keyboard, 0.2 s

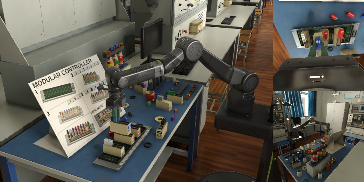R -103 715 1266, 0 100 0, 42 0 91, 15. Base. Camera 886, 0 41 91, 100 1 0

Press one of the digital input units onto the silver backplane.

> f2 x15
